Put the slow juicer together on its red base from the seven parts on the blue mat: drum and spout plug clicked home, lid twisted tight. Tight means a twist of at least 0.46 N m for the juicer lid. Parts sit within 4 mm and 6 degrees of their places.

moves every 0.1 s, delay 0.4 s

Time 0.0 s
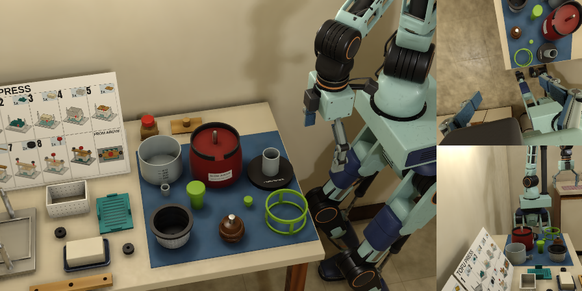C545 R551735485500600500470500595138e607643550

hold
R494504504
R486509510500499500500
R473517518
R462523525500498500500
R455528529500497500500
R453528531500497500500
R452528532500497501500
R452528531500496501500
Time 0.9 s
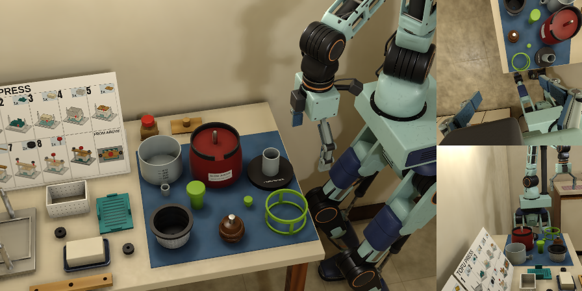C545 R543740491500600500469500595138e605644549

R452528532500496501500
R452528531500496501500
R452527531500496501500
R452528531500496501500
R451528532500497502500
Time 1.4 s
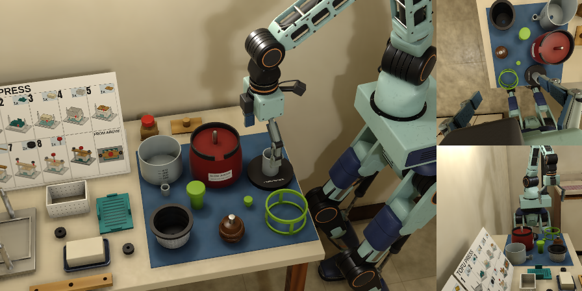C545 R517756508501600500462501593138e592648540

R451529532501496502500
R452528530501496501500
R452528530500496501500
R452529530500497501500
R451531531500497502500
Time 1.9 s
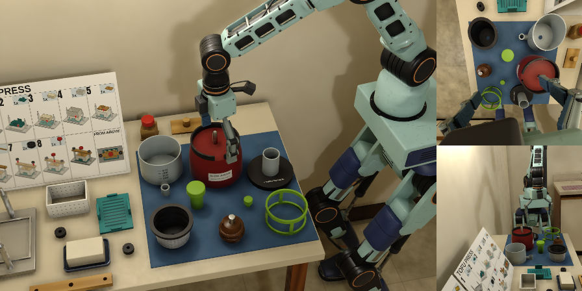C545 R490772527501600500456501590138e570658536

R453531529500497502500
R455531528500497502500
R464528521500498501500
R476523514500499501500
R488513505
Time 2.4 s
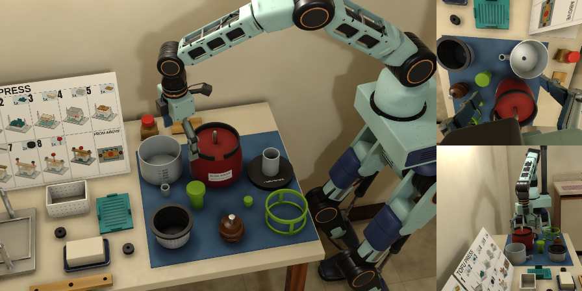C545 R464789544501600500449500586138e546678541

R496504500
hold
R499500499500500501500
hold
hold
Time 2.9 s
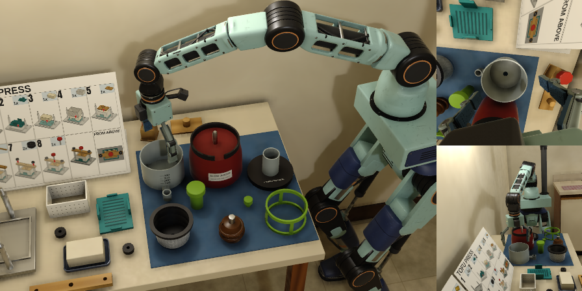C545 R451800553501600500447501585138e532698548

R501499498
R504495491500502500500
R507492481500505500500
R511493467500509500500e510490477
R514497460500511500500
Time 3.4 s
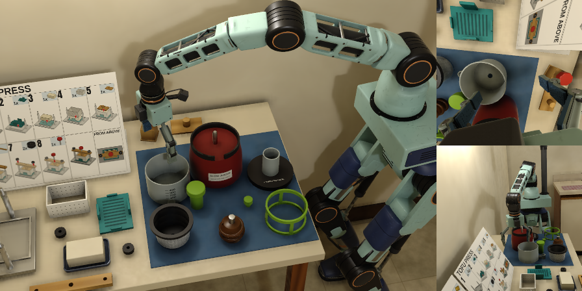C545 R451801553500600500447500585138e532697548

R511503468500509500500
R506507482500505500500
R503507493
R501503498
hold
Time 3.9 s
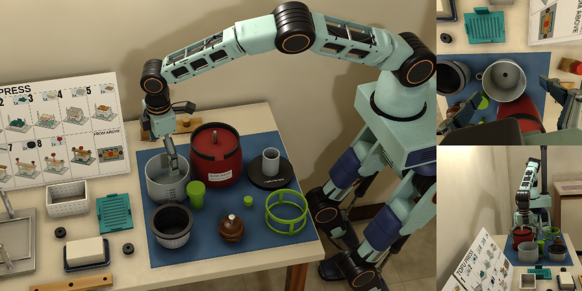C545 R456798538500600500459500591138e536693539

hold
hold
R500504501499501500500
R499509503
R499512504499500500500
R499512503
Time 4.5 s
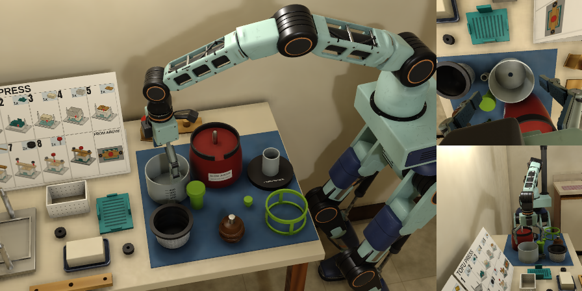C545 R457800535500600500462500592138e537693536

R500514502
R500516500
R499516500
R499515500500500500475
R500510500
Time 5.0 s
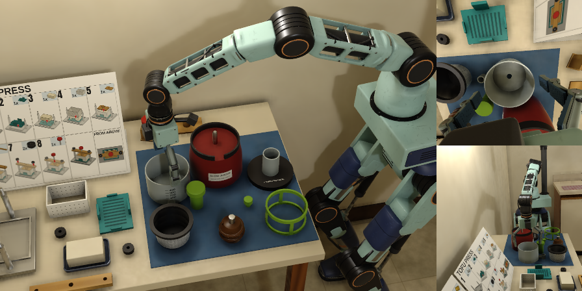C545 R457805536500600499462501593138e536695538

R500504500
hold
hold
hold
hold
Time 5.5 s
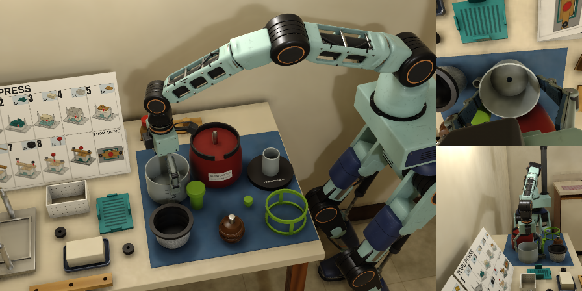C545 R456813536500600499462502593124e534700538

R499491501
R498479502
R495462504
R493451506
R493444507
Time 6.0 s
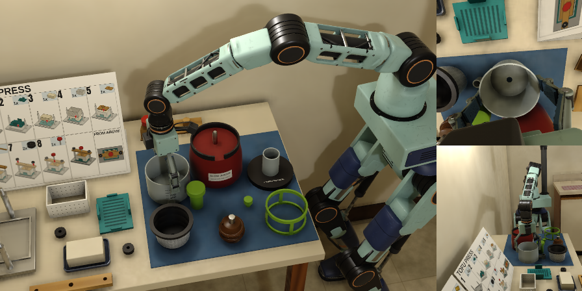C545 R457812536501600499462502593123e534700538

R495439509
R503440510
R510441511
R521452512e523467502
R530464512
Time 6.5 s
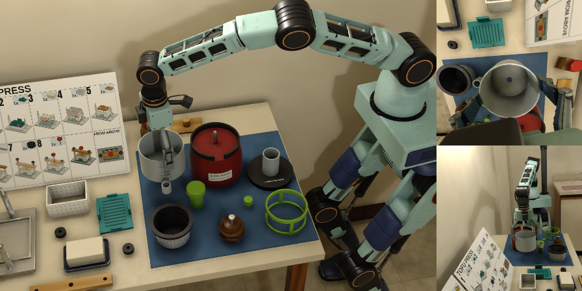C545 R453789539500600499462501593123e537691541

R541479511499499500500
R550492512
R555506513
R551514512
R539516510
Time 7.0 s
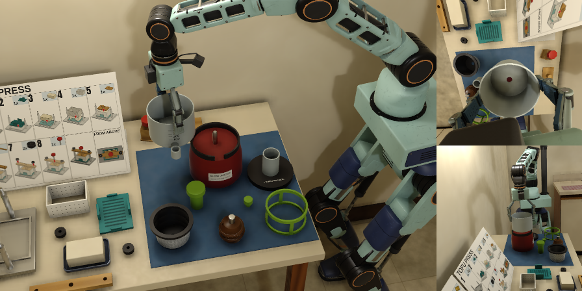C545 R463763545499600498462501593123e548674543

R524511507
R511506504
hold
R500499500
hold
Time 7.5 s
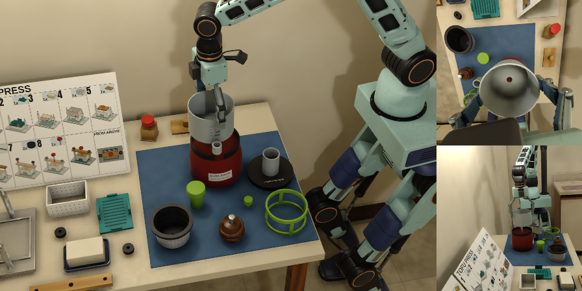C545 R489767551499600498461502592123e567657546

hold
R499502502500499499500
R498505504
R497506504500499500500
R498506502
R500509501500499500500
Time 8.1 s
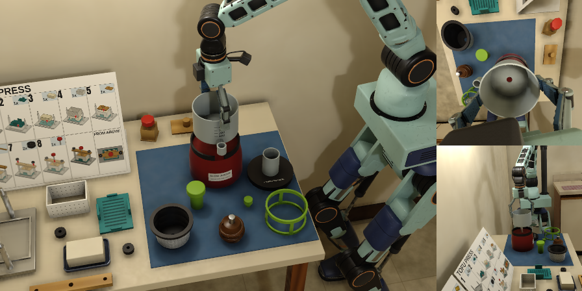C545 R490768552500600498461502592123e568656547

R500512500
R500515500
R500515500
R501514500
R501512500
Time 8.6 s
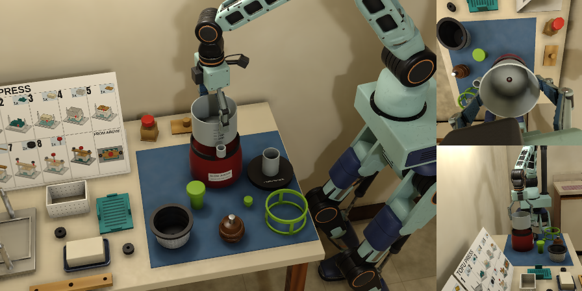C545 R489773554501600498460502591123e566658547

R500510500
R500509500
R500508500
R500508500
R500510500500500500500
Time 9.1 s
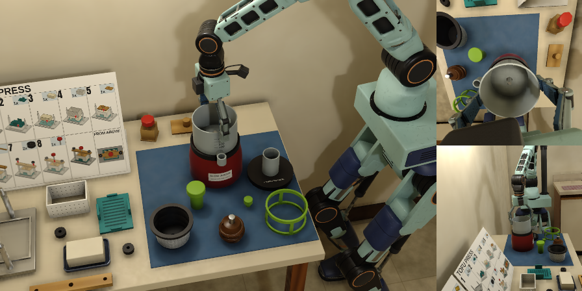C545 R490781553501600498460502591123e562661546

R500513500
hold
hold
R500507500
R500502500
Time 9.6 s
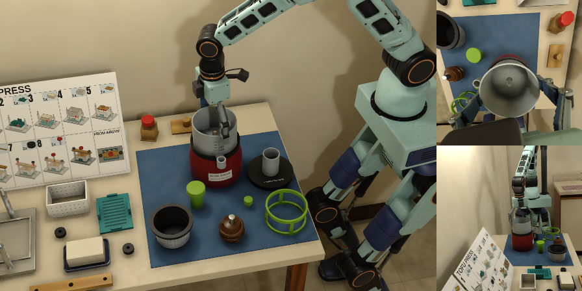C545 R489783553500600498460501592123e560662546

R500499500
R500497500
hold
hold
R500499500500500499511
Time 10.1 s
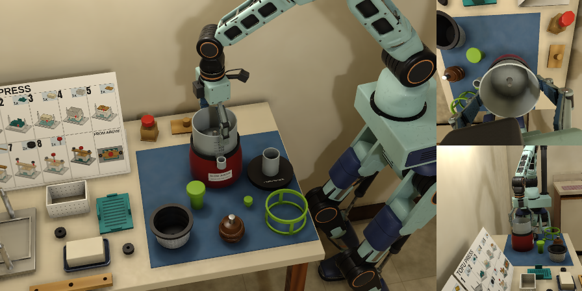C545 R490783553500600498460501591123e561662546

R500500500
Re499502496
R500502500500500500500
hold
hold
hold
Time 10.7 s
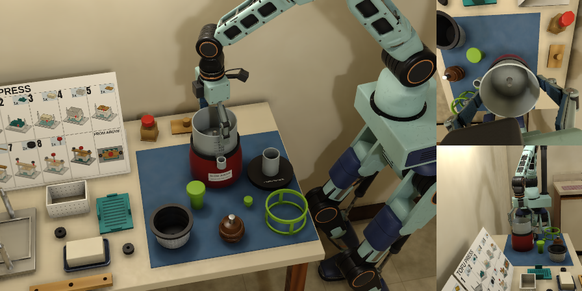C545 R489783553500600498460502591134e561662546

hold
R500489500
R501476500500500500460
R502461498500500500460
R503451495500500500460
R508449489500501499460
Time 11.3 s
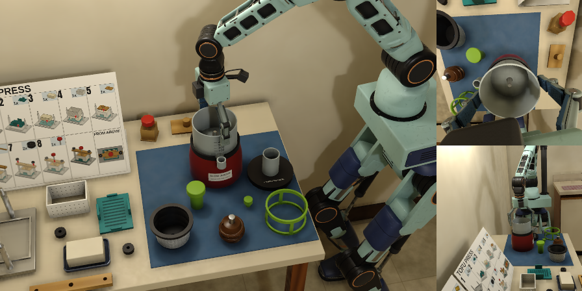C545 R489784553500600498460502591134e561662545

R513454482500501499460
R518467473500500499460
R522483469500500500460
R524500465500500500473
R525514464500500499500
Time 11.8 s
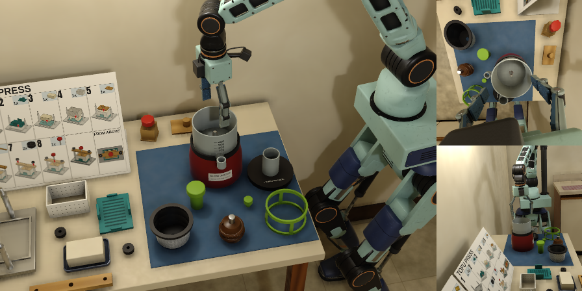C545 R491763551500600498460502592102e571655547

R523530466500501499500
R521542468
R517549474
R514553480
R510556486e480515478
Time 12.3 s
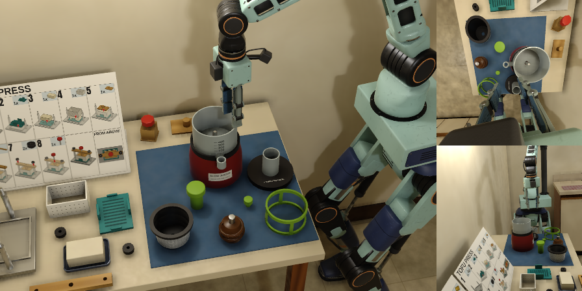C545 R503756534500600499460501592046e583650545

R508558489
R505555492500501500500
R503552496
R501541498
R500525500
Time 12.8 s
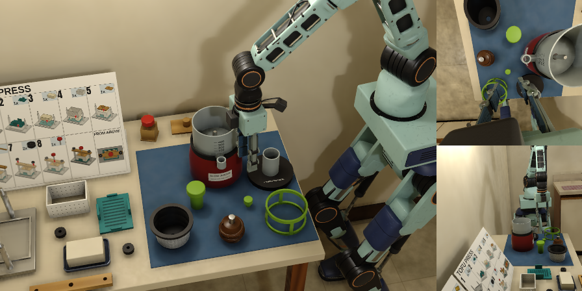C545 R512783521501600499461501592046e576655535

R500511500499500501500
R500504500
hold
hold
hold
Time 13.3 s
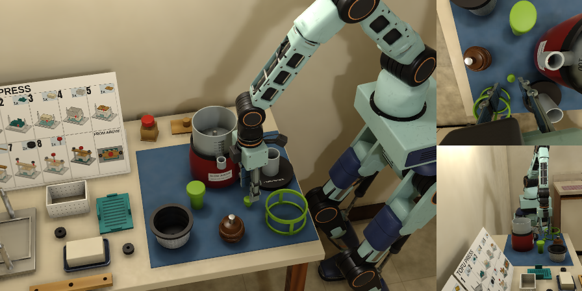C545 R513808518501600499462501593046e564666528

R500503501
R499507502
R498510503
R498510503
R499509502
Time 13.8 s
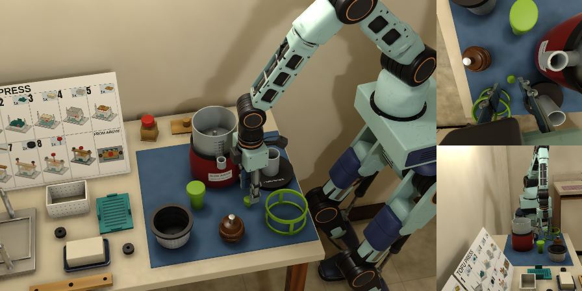C545 R513809518501600499462502592046e563666528

R499509501
R499511501
R500512500500500501469
R500508500
hold
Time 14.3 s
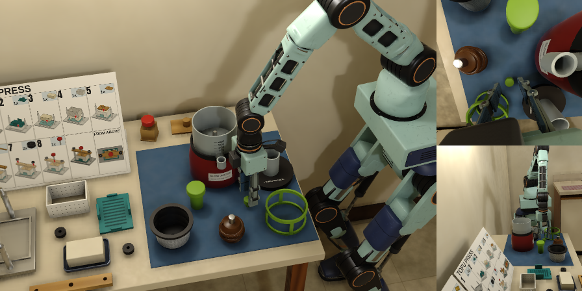C545 R513814520501600499462502593046e560669528

hold
hold
hold
hold
hold
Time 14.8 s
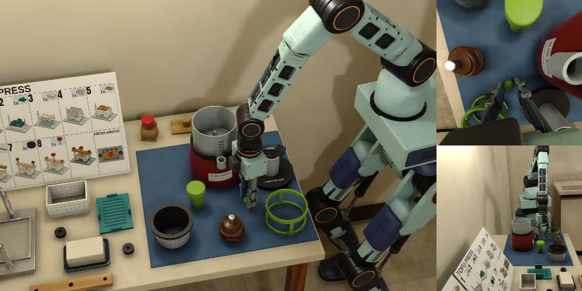C545 R513818520500600499462501593024e557671528

R500489500500498500490
R500476500500493500500
R498462501500482500500
R497453503500472500500
R494451505501467500500
